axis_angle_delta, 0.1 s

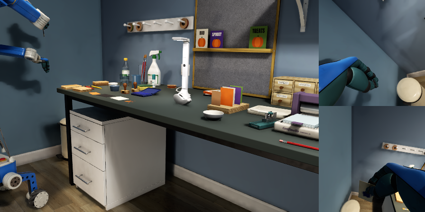R 642 162 1181, 36 42 -83, 84 -53 10, 0, tips 15 42 124, 21 52 125, 5 53 125. L 623 126 853, 40 20 -89, -83 -34 -45, 0, tips 15 -41 124, 21 -51 125, 4 -49 125. Base. Camera -749 -1713 1034, 84 50 -21, 52 -86 1

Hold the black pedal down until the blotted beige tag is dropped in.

right position: 0.6 1.3 0.6; rotation: 0.15 -0.13 -0.98 0.8; thumb: 0.1 1.1 -0.4; index: 0.0 -0.7 -0.3; middle: -0.1 -0.3 -0.2
left position: 0.0 0.0 0.0; thumb: 0.0 -0.3 -0.1; index: 0.0 0.2 -0.1; middle: 0.0 0.0 -0.1
base: 0.0 0.0 0.0
